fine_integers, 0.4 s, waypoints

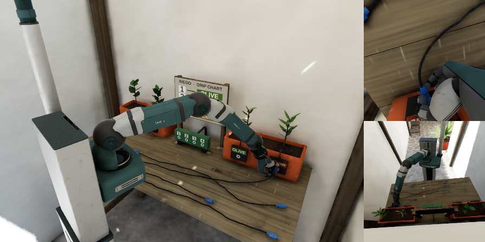R 746 -312 56, 72 -56 -40, -17 42 -89, 3, tips 19 34 106, 19 59 108, 6 45 63. Base. Camera -238 -739 847, 58 67 -46, 75 -66 -1
74572,-31210,5607,-7380,20992,-12266,269,1853,3431,10586,1877,5915,10814,634,4484,6251,0,0,0

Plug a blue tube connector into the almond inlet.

74586,-31189,5615,-7376,20993,-12254,1749,1756,2439,10703,1694,7090,10719,634,4384,6851,6,0,0
